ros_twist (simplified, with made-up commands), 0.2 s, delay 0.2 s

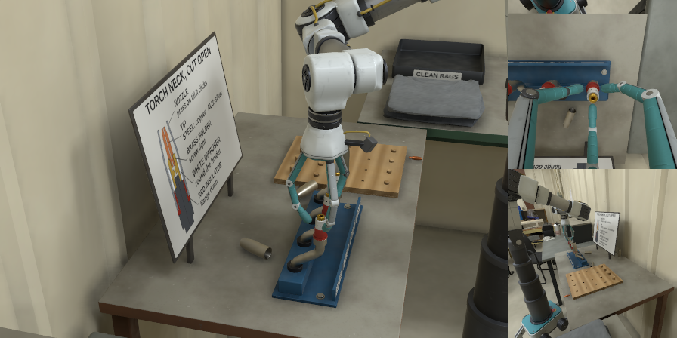R 467 27 164, 1 0 -100, 86 51 1, 35, tips 0 -24 199, 21 12 199, -21 12 200. Base. Camera 831 1052 869, -20 -86 -48, -97 24 -2

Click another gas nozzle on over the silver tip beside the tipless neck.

twist: {linear: {x: 0.021, y: -0.039, z: 0.128}, angular: {x: 0.08, y: -0.12, z: -0.09}}
gripper: {position: 0.047}
thumb: {thumb_x: 0.000, thumb_y: 0.000, thumb_z: 0.000}
index: {index_x: 0.000, index_y: 0.000, index_z: 0.000}
middle: {middle_x: 0.000, middle_y: 0.000, middle_z: 0.000}
cmd_vel: {linear: {x: 0.000, y: 0.000}, angular: {z: 0.00}}
